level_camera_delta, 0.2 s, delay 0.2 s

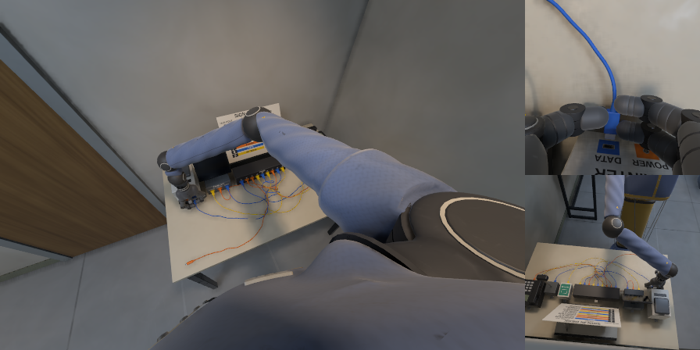R -390 913 493, 2 100 3, -90 3 -44, 6, tips 0 -16 158, 15 11 160, -15 15 160. Base. Camera 938, 0 79 61, 100 0 0

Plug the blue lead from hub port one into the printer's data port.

R497499506498500500494t500517490i500486492m500484491 B500500500
